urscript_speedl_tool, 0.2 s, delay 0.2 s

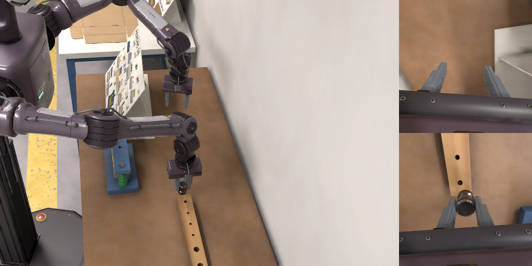R 53 1306 1054, 0 100 0, -98 0 -22, 29. L 17 1249 1418, 0 100 -1, -100 0 8, 62. Base. Camera 1401, 6 70 71, 100 -8 0

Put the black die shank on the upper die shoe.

speedl(in_tool([-0.194, 0.150, -0.103, 0.00, 0.00, 0.00]), a=5) # right
rq_move(254) # right
speedl(in_tool([0.000, 0.000, 0.000, 0.00, 0.00, 0.00]), a=5) # left
rq_move(111) # left
set_base([0.000, 0.000, 0.00])
